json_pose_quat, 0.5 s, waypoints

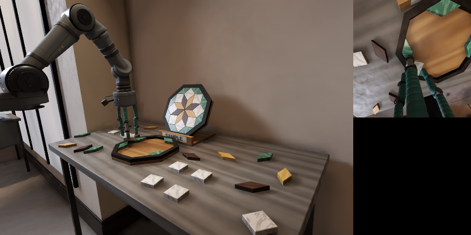R 554 -47 65, 0 1 -100, 36 -93 -1, 58. Base. Camera 76 -834 317, 70 68 -21, 69 -72 -6
{"arm": {"position": [0.554, -0.047, 0.065], "rotation": [0.006, -0.983, -0.183, -0.002], "gripper": 0.058}, "base": [0.000, 0.000, 0.000]}

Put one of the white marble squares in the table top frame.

{"arm": {"position": [0.559, -0.066, 0.057], "rotation": [-0.001, -0.982, -0.186, -0.002], "gripper": 0.054}}
